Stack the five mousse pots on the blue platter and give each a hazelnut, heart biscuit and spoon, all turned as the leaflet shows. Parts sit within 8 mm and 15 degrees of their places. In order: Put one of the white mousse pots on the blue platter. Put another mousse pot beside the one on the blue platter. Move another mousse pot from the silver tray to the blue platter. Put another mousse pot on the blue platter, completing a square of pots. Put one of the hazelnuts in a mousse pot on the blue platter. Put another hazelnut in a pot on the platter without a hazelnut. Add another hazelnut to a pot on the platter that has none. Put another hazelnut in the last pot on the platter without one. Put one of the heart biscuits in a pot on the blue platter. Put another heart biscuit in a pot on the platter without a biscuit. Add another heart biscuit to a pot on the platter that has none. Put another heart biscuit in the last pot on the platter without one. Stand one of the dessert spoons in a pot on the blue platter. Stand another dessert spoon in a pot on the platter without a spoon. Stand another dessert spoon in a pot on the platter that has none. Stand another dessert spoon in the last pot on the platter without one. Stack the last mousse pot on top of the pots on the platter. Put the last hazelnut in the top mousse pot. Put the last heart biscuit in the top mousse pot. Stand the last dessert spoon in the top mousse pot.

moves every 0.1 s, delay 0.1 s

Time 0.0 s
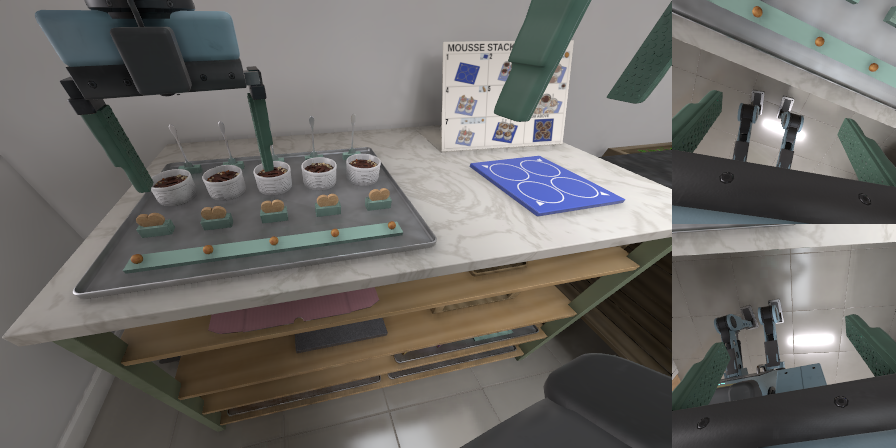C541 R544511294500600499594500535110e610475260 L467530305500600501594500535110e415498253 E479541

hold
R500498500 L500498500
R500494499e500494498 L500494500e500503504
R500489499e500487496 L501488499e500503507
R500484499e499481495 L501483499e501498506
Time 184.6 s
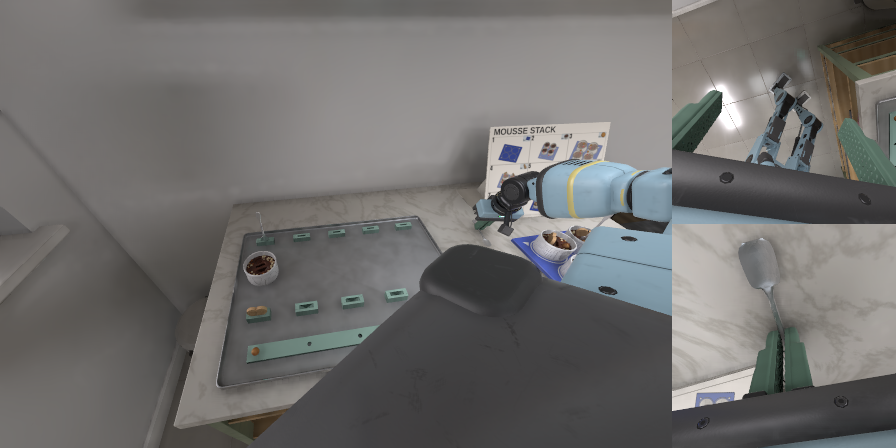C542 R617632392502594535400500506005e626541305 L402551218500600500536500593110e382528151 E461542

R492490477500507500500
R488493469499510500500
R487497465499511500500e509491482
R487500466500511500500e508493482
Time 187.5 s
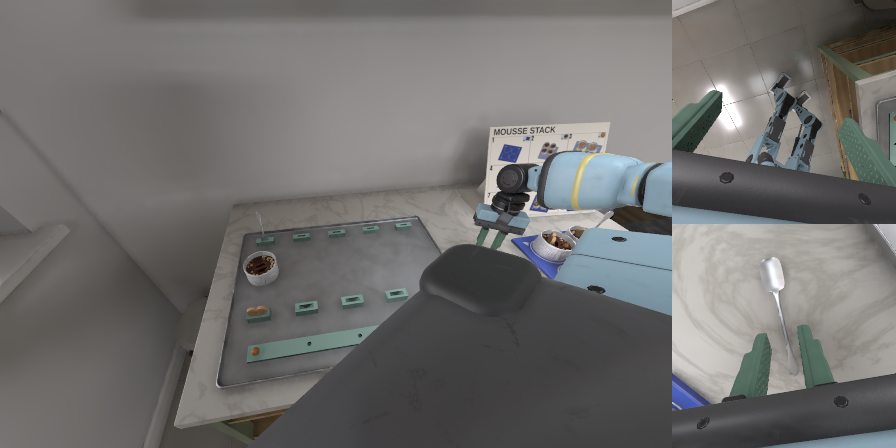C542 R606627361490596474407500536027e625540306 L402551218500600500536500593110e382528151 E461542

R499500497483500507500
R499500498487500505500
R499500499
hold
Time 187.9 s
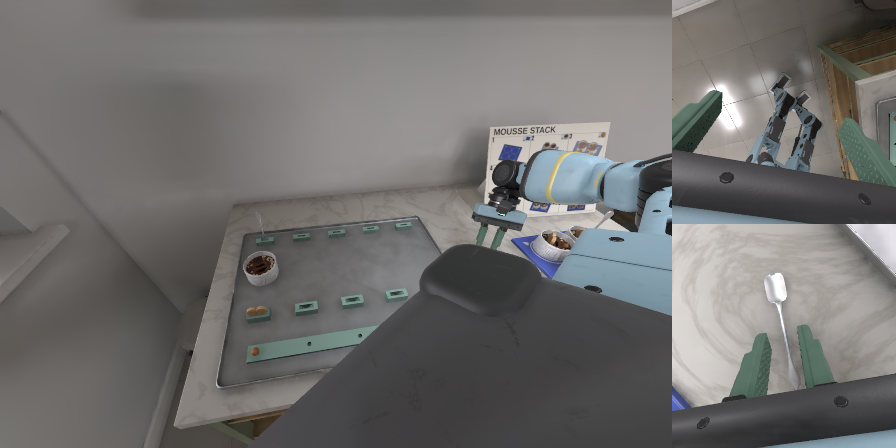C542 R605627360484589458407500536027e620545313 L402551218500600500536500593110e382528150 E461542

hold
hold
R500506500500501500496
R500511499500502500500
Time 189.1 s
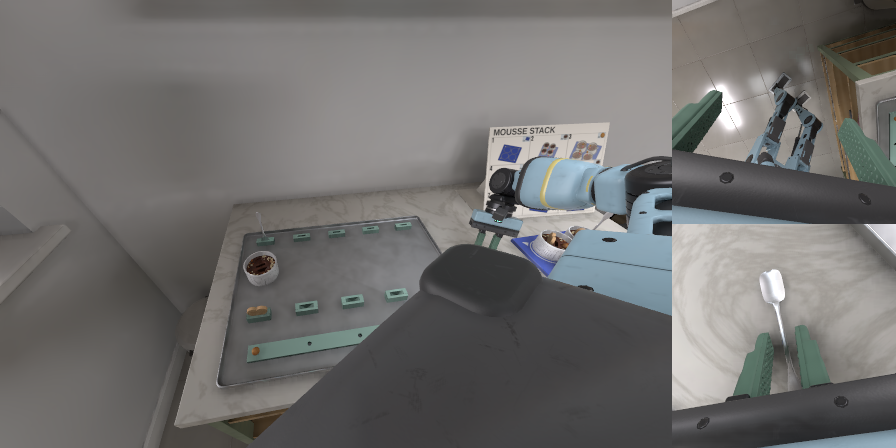C542 R605632360483589458407500538023e619546315 L402551218500600500536500593110e382528151 E461542

hold
hold
R500503500
R500501500
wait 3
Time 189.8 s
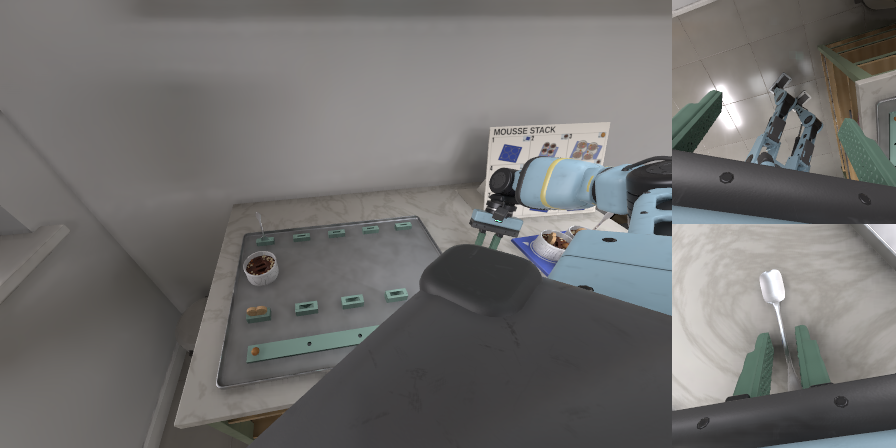C542 R605632359483589458407500538023e619546315 L402551218500600500536500593110e382528151 E461542

R500501500500500500478
hold
hold
hold
hold
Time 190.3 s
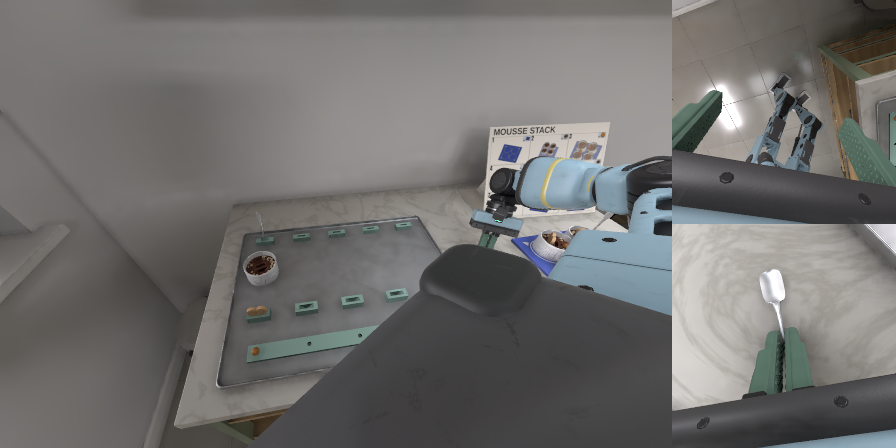C542 R605632359483589458407500538005e619546315 L402551218500600500536500593110e382528151 E461542

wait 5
R500493500
R500486501501499499500
R499480502507497497500
R498479504513495495500
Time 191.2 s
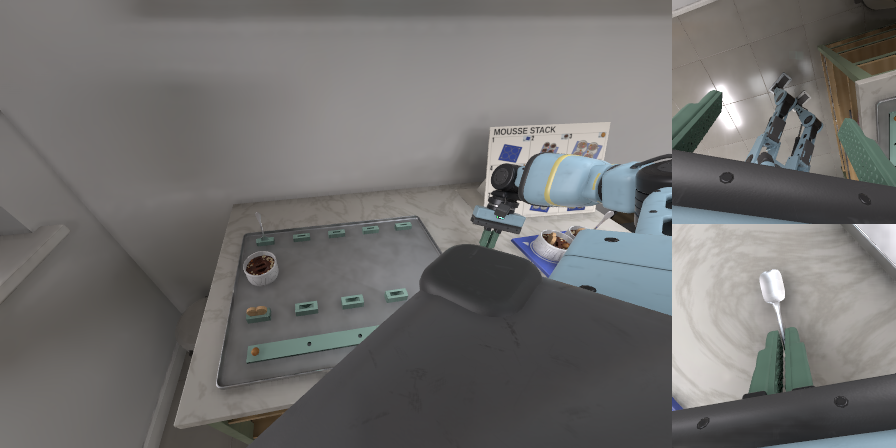C542 R605627360486591462407500536005e622543311 L402551218500600500536500593110e382528150 E461542

R495478507516495494500e516489477
R491479509516494495500e513492479
R487481511517494495500e510493483
R485483512517494495500
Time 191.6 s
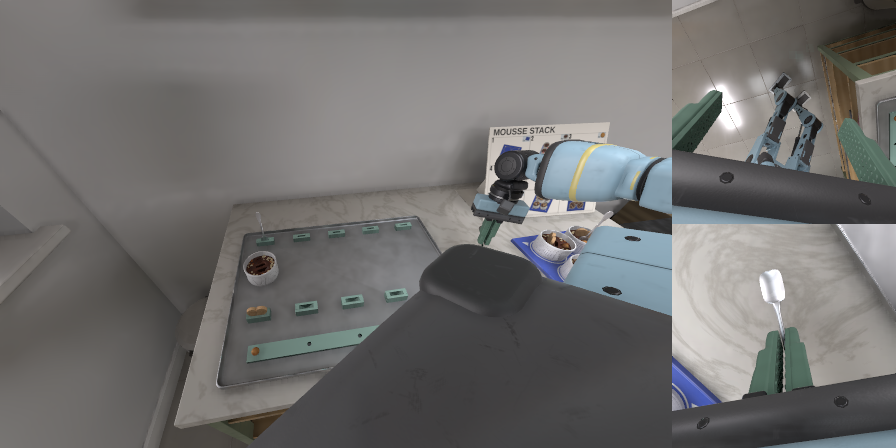C542 R601618363496599485404500527005e628539302 L402551218500600500536500593110e382528151 E461542

R482484513517494496500
R481487513517493496500
R480488514518493496500
R479490514518494497500
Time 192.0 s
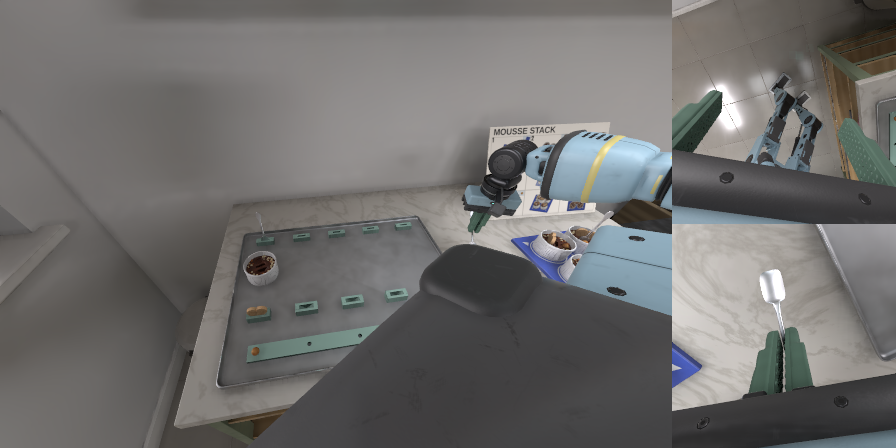C542 R593612369502599512402500517005e630537298 L402551218500600500536500593110e382528151 E461542

R478491514518494498500
R478491514518494498500
R477492515518494498500
R477493515518494498500e500505501
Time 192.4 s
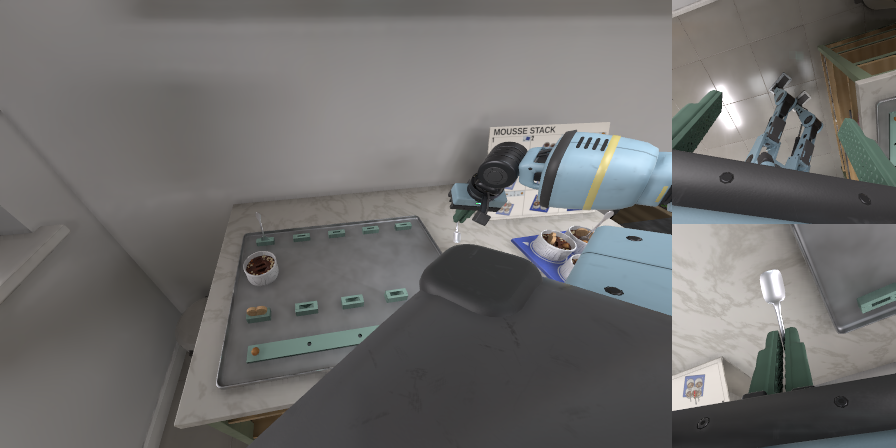C542 R583608376503592538400500509005e630536298 L402551218500600500536500593110e382528151 E461542

R476494514518493498500
R476494515518493499500
R476496514518494500500
R475497514518494500500
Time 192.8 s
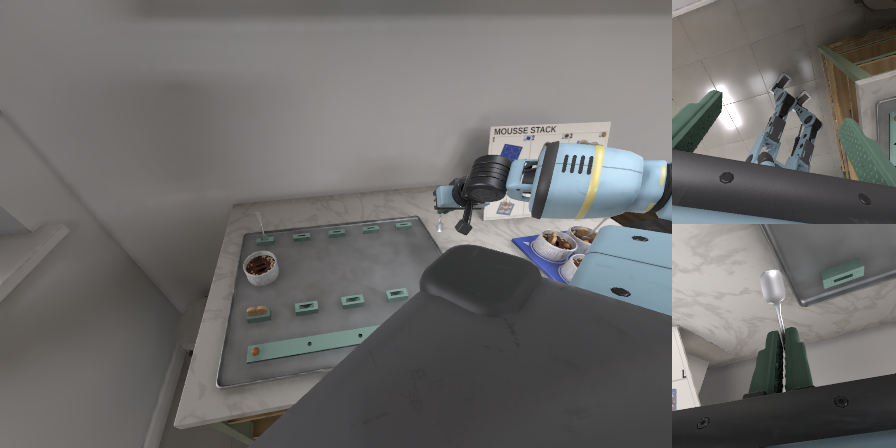C542 R573605382499578562400500499005e629538300 L402551218500600500536500593110e382528151 E461542

R475497514518494500500
R475498513518493501500
R475500513519493502500
R476502512518494502500
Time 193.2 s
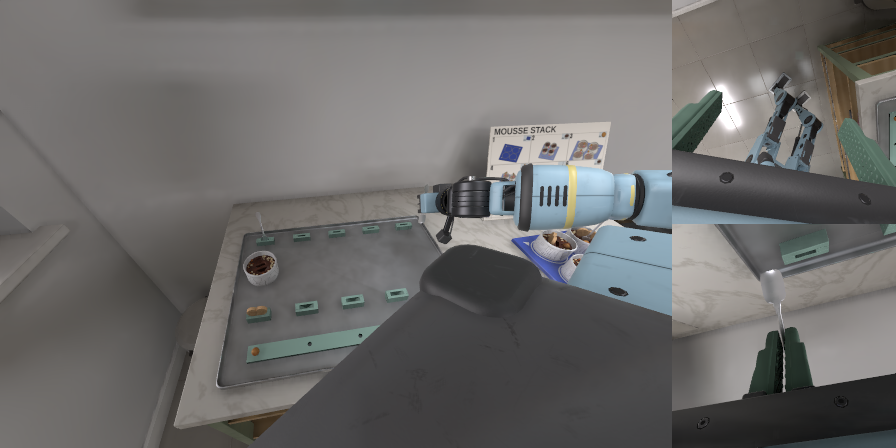C542 R562604387491559580401500489005e626541305 L402551218500600500536500593110e382528151 E461542

R481506510514495501500
R486509507510496501500
R493507504
hold
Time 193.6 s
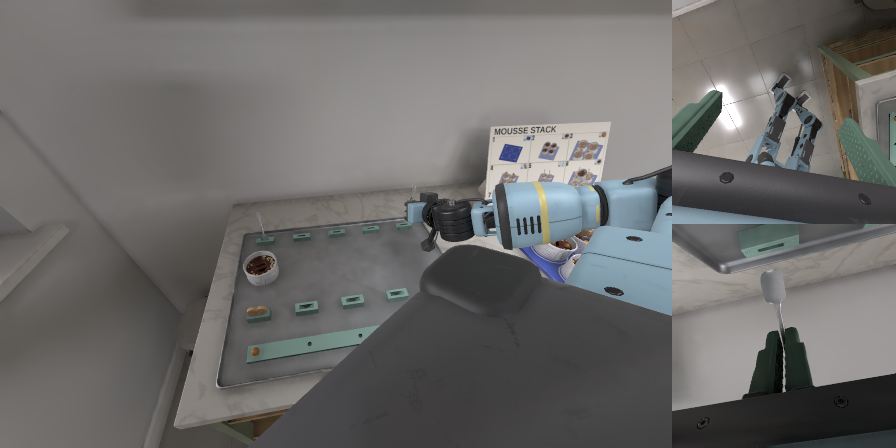C542 R555607390486546588401500484005e623544310 L402551218500600500536500593110e382528150 E461542

R500500500
R500500499501500500500
R500500500
hold
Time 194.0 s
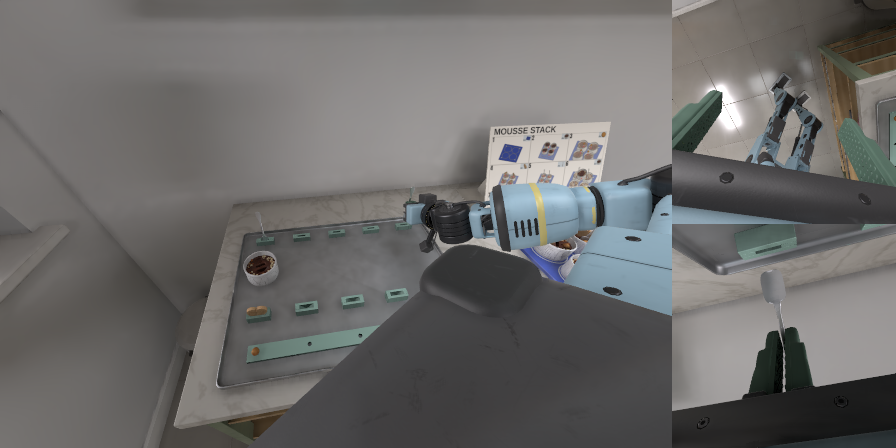C542 R555607390486545588401500484005e623544310 L402551218500600500536500593110e382528151 E461542

hold
hold
R499500497
R498501495499500500500
R498504497
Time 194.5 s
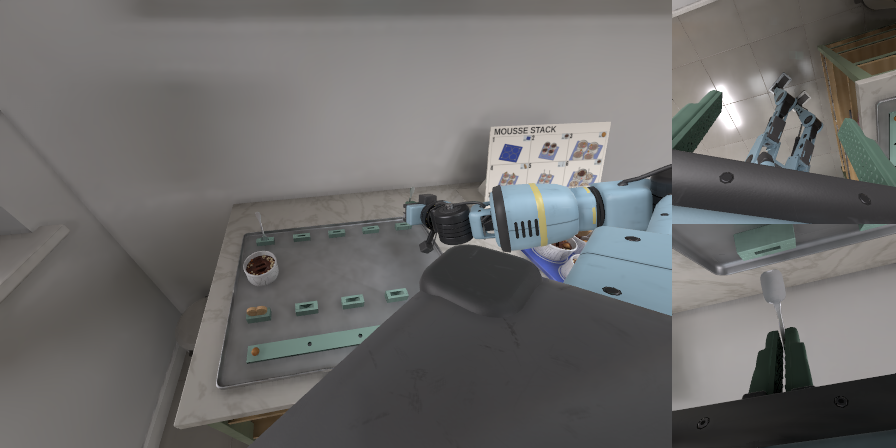C542 R555608389486545588401500484005e623544310 L402551218500600500536500593110e382528151 E461542

R499506499
R500508500
R500508500
R500508500
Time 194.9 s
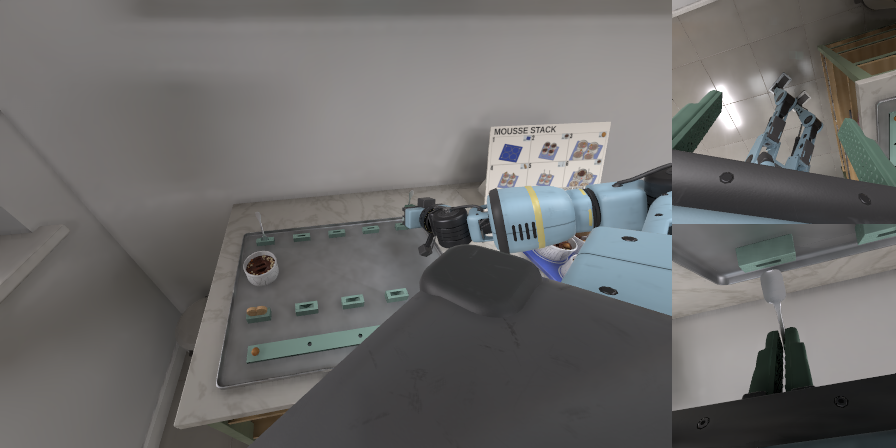C542 R555611389486546588401500484005e622545312 L402551218500600500536500593110e382528150 E461542

R500507500
R500505500
hold
hold
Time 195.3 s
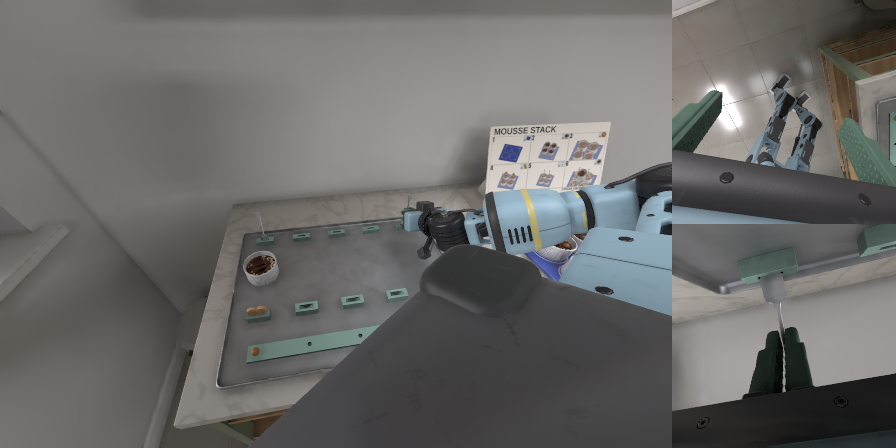C542 R555613389486546588401500484005e621545312 L402551218500600500536500593110e382528151 E461542

hold
R500502500
R500504500
R500503500501500500500
R500501500
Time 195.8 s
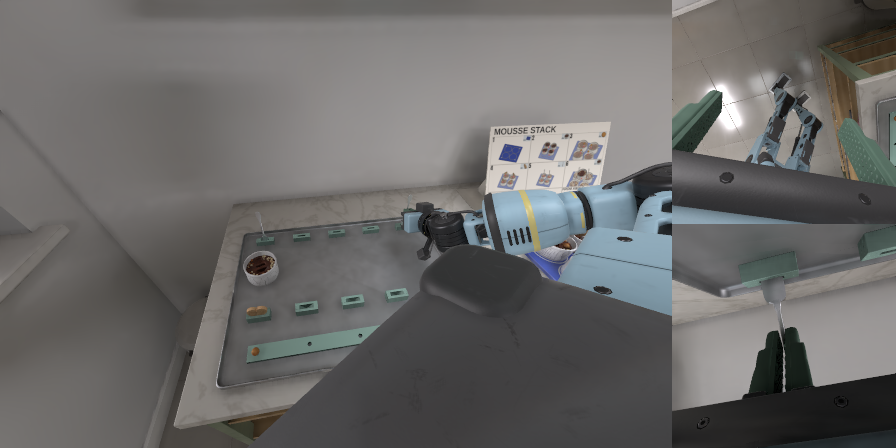C542 R555614389486545588401500484005e621546313 L402551218500600500536500593110e382528150 E461542

hold
hold
R500500500500500500510
R500500500500500500505
hold
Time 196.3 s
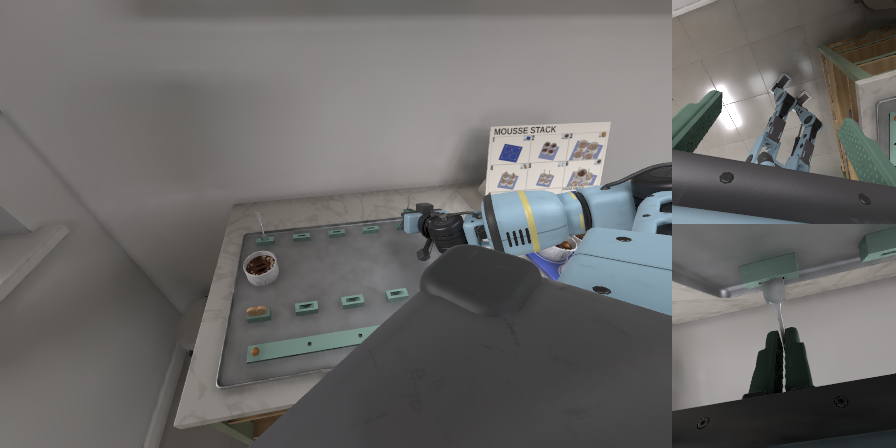C542 R555614389486545588401500484011e621546313 L402551218500600500536500593110e382528151 E461542

hold
R500500500500500500521
hold
hold
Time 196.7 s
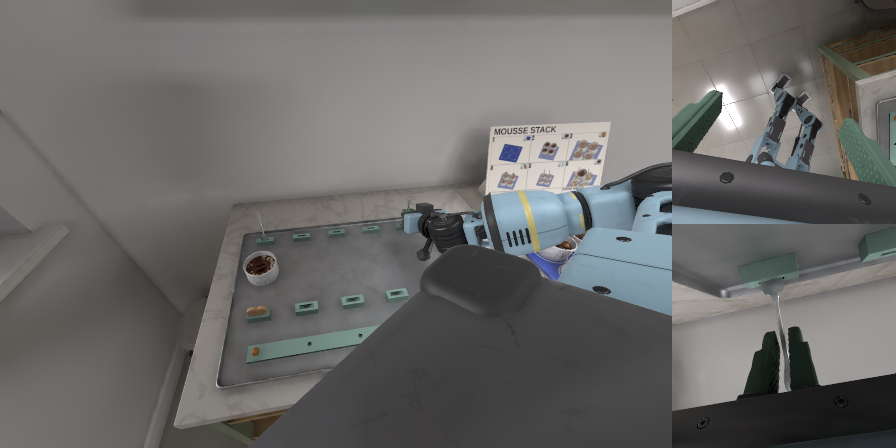C542 R555614389486545588401500484025e621546313 L402551218500600500536500593110e382528151 E461542

hold
R500496497
R501491492
R502484487
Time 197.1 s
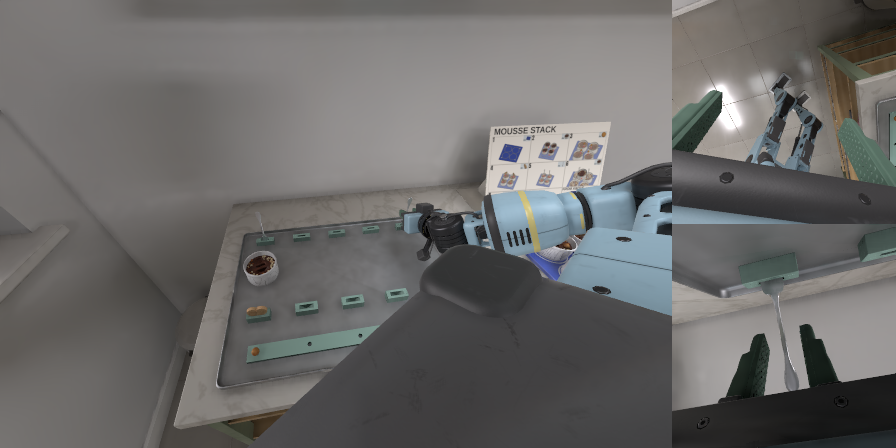C542 R555613388486545588401500484031e622545312 L402551218500600500536500593110e382528150 E461542

R504479482
R503479481e512495482
R502483485
R501490491
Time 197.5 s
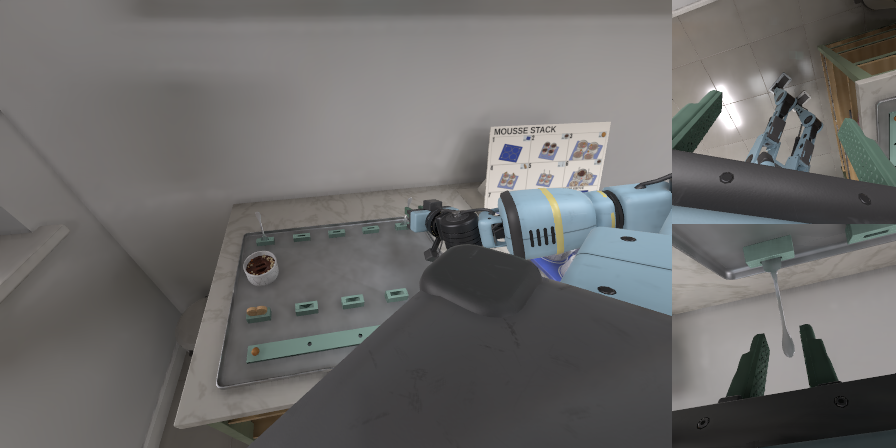C542 R556604381486545588401500484031e626542305 L402551218500600500536500593110e382528151 E461542

hold
hold
hold
R500495500
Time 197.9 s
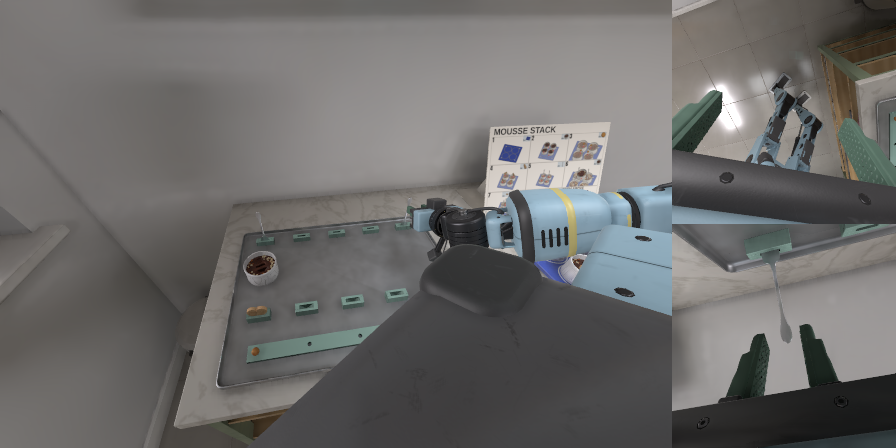C542 R556603379486545588401500484031e627542304 L402551218500600500536500593110e382528151 E461542

R501490500499502500500
R503488502493511500500
R504490503486520500500
R503492504482525501500
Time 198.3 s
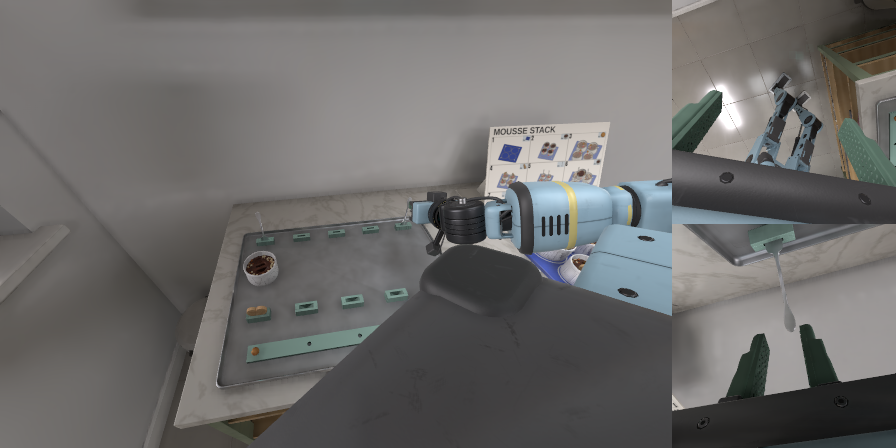C542 R557598380499554584400499499031e625542307 L402551218500600500536500593110e382528151 E461542

R503492505481527502510
R503492505480527504500
R502493506481527506500
R500494506482527508500
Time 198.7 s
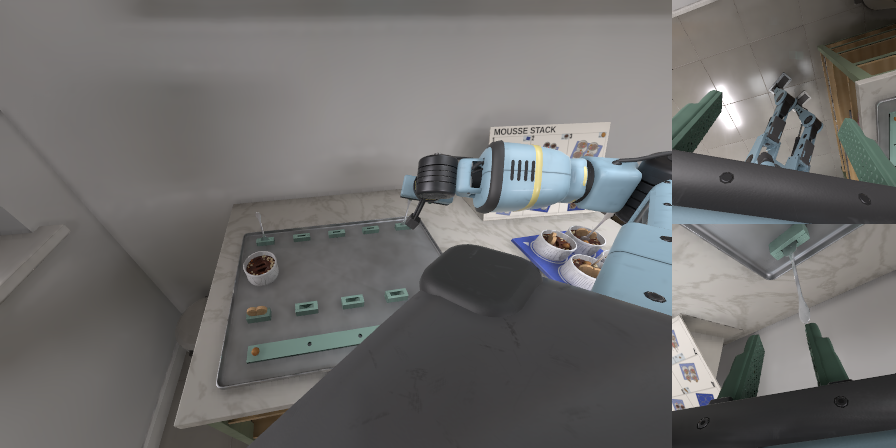C542 R559595383525576560408500539041e616545319 L402551218500600500536500593110e382528151 E461542

R499494506483527510500
R498495507485527511500
R498496508486527513500
R497498510487527514500
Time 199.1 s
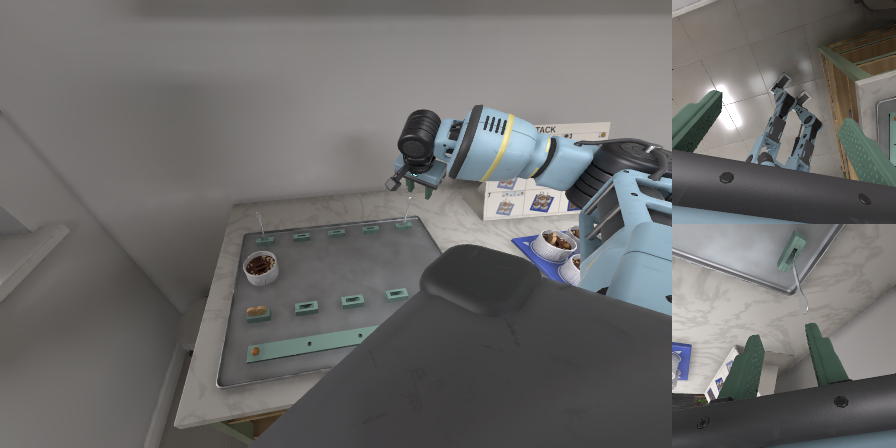C542 R558593386529591528431500572041e606546327 L402551218500600500536500593110e382528151 E461542

R496499511489527515500
R495503510491526516500e490497507
R495507509493526517500
R496510507495523516500
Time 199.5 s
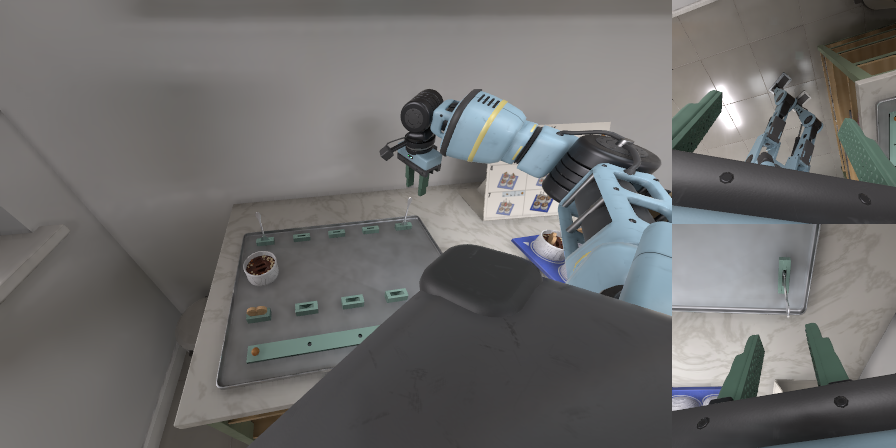C542 R556594390512599505466500594041e601545330 L402551218500600500536500593110e382528151 E461542

R497513504496519513500
R499509501498511508500
R500503500500504503500
R500500500
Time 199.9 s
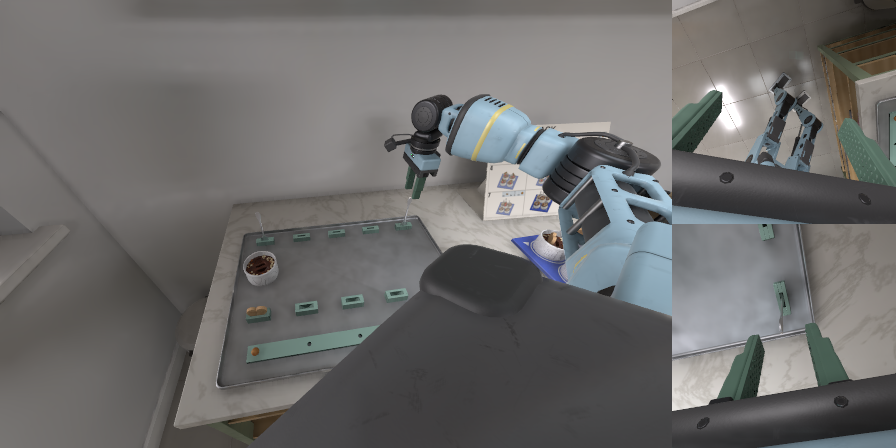C542 R555597391500600500484500599041e602546330 L402551218500600500536500593110e382528150 E461542

hold
R500501500
R500510499
R499520498500500500482
R499526499
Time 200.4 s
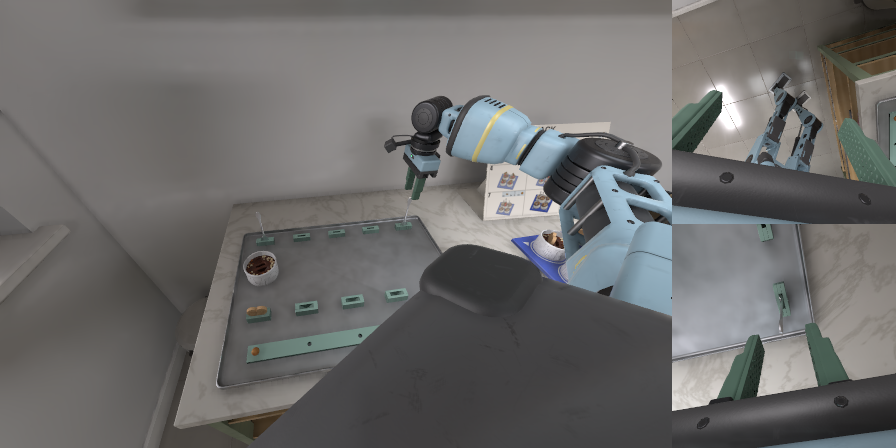C542 R555600391500600500483500599041e603547330 L402551218500600500536500593110e382528151 E461542

R500528500
R501522500
R500513500
R500506500
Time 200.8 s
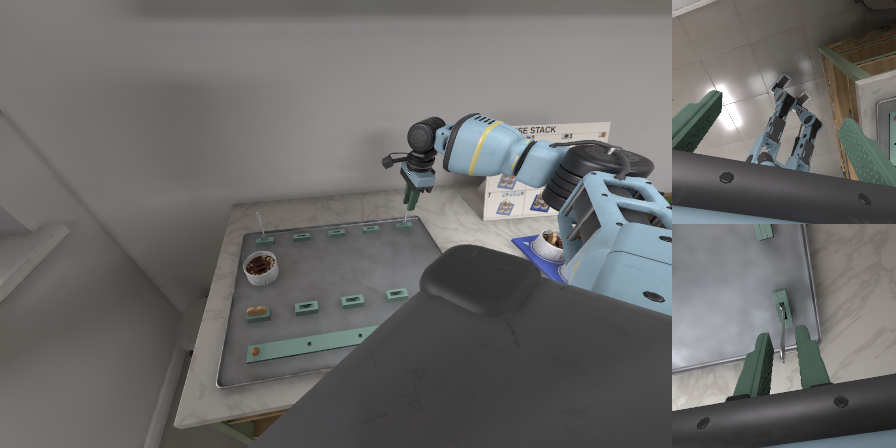C542 R555611391500600500484500599023e602549330 L402551218500600500536500593110e382528150 E461542

hold
hold
R500500500500500500478
hold
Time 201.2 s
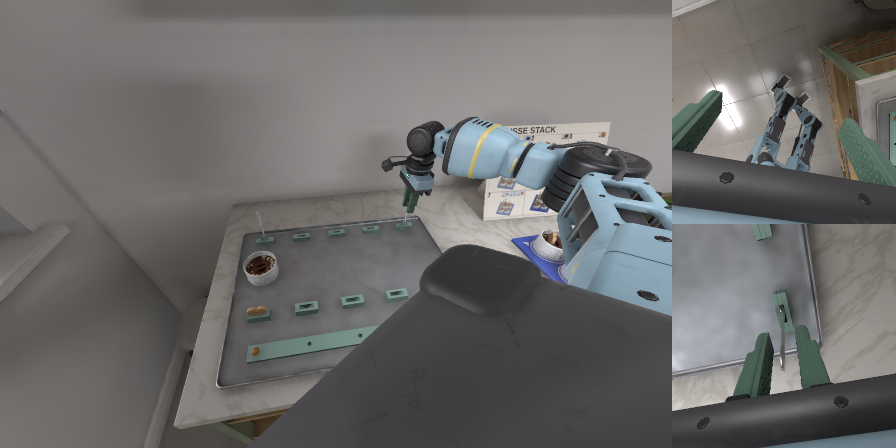C542 R555612391500600500483500599021e602549330 L402551218500600500536500593110e382528151 E461542

hold
hold
hold
hold
R500489500
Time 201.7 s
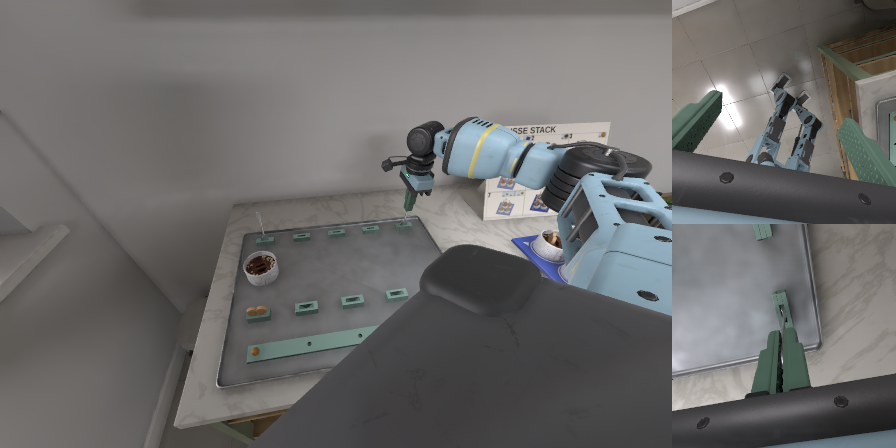C542 R555612391500600500484500599002e602549330 L402551218500600500536500593110e382528151 E461542

R501477500500502500500
R509470499500509500500
R519469499500517500500
R531468498500524500500
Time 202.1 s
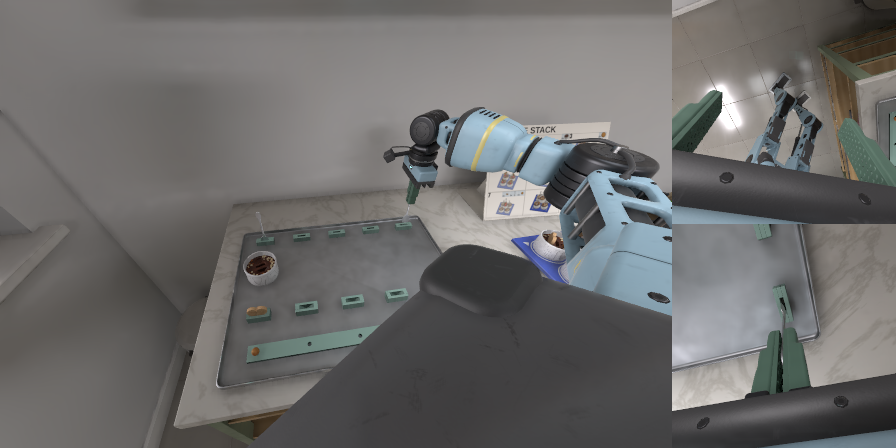C542 R558602391500600500493500600002e605547328 L402551218500600500536500593110e382528151 E461542

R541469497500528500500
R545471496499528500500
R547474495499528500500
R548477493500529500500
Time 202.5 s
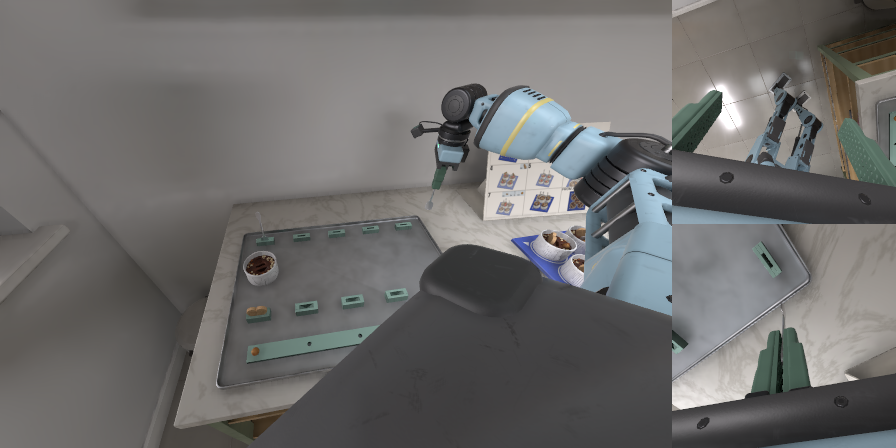C542 R575588390500600500533500594002e613544321 L402551218500600500536500593110e382528151 E461542

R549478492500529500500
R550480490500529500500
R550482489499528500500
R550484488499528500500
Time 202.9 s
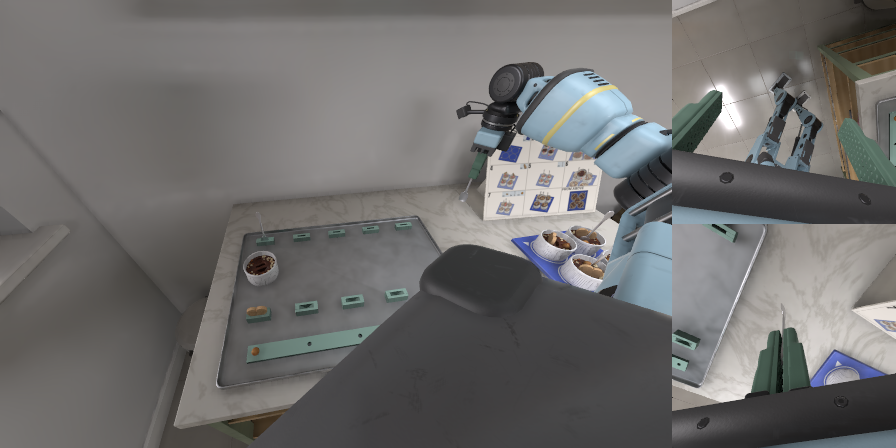C542 R597579386499600500571500571002e621541313 L402551218500600500536500593110e382528151 E461542

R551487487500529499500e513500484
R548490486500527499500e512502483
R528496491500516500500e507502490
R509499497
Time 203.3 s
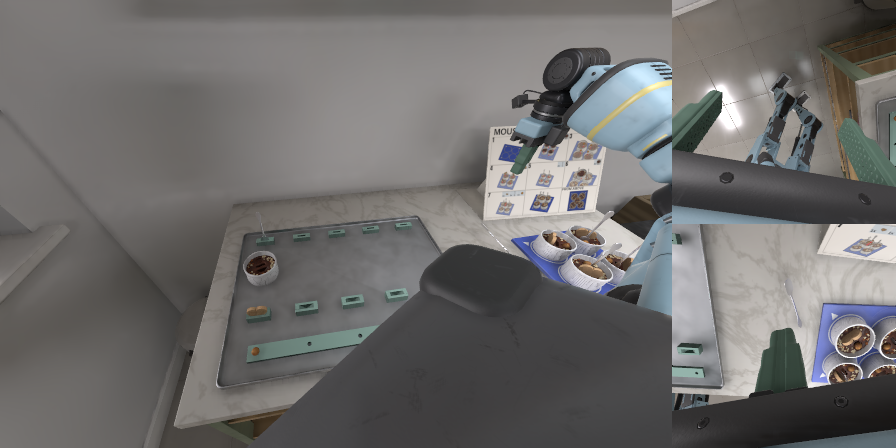C542 R617574381500600500593500537000e625542307 L402551218500600500536500593110e382528151 E461542

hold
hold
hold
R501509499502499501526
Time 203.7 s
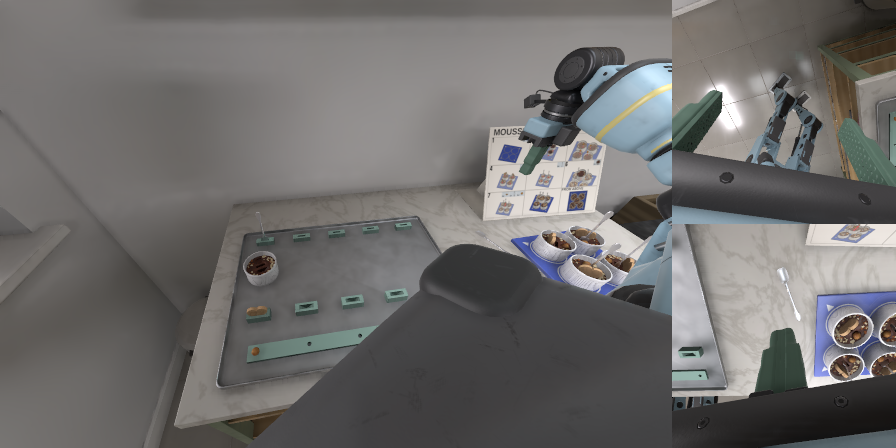C542 R618574380500600500593500536000e625542307 L402551218500600500536500593110e382528151 E461542

R502521498505499502500
R504533496509498503500
R505542495511497504500
R506547494512497505500
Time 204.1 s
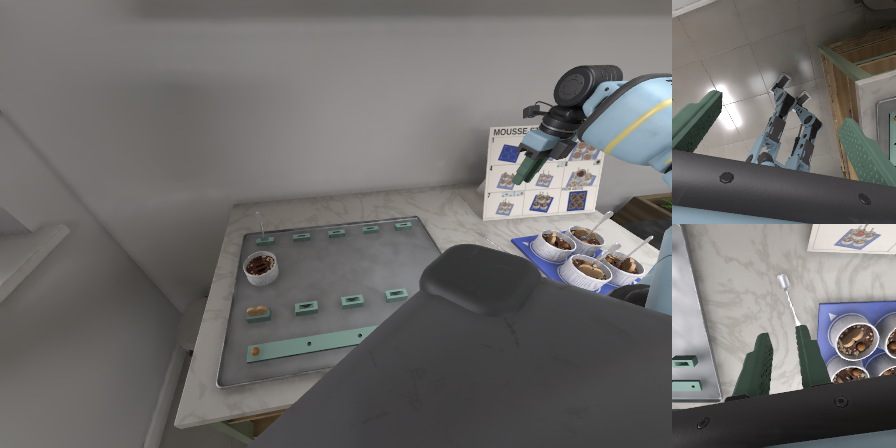C542 R619585379496599509592500538026e631543296 L402551218500600500536500593110e382528151 E461542

R505549494513497506500e514512465
R505550494514497506500e511516469
R504550494513497506500e508517473
R504547494512497505500
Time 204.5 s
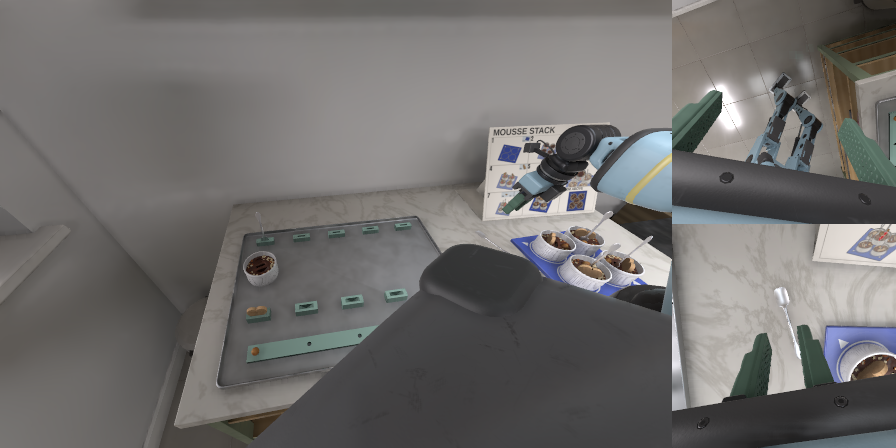C542 R621606376487595527591500542026e636548283 L402551218500600500536500593110e382528151 E461542

R504541495511497505500
R504533496508498504500
R502523497505499502500
R501511499502499501500
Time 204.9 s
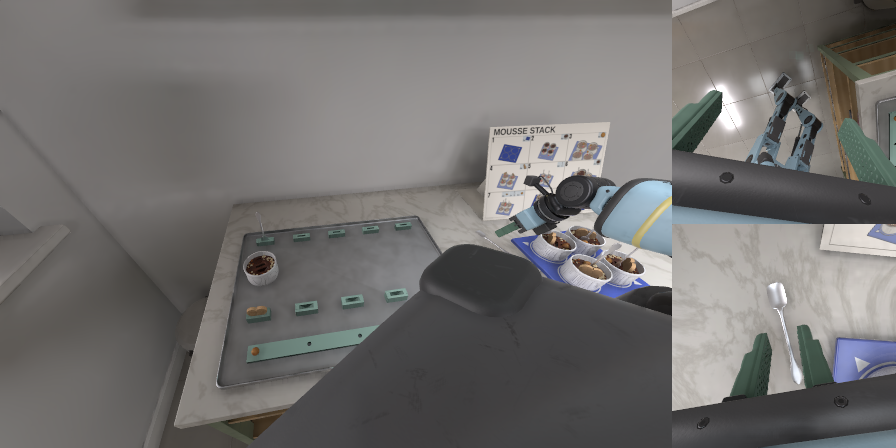C542 R622623375480590540589500545026e637554278 L402551218500600500536500593110e382528151 E461542

R500503500
hold
hold
R499508499500499499496
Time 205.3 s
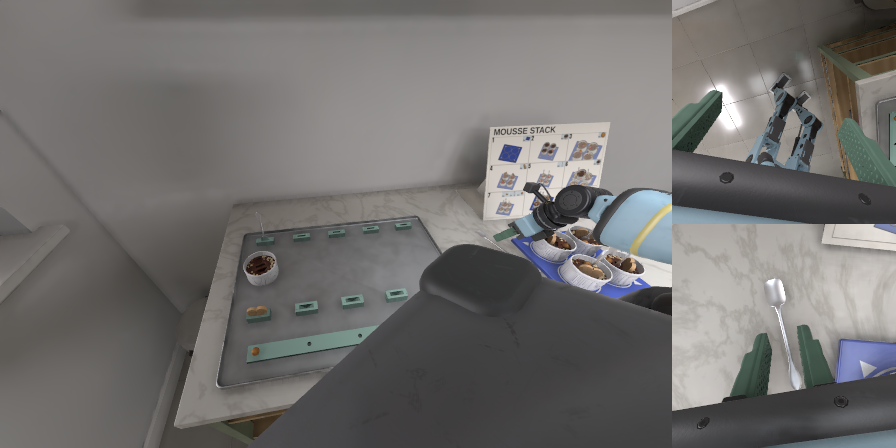C542 R622625374479589540589500546026e637554278 L402551218500600500536500593110e382528151 E461542

R498515499500498499500
R499514500
R499510500
R500507500
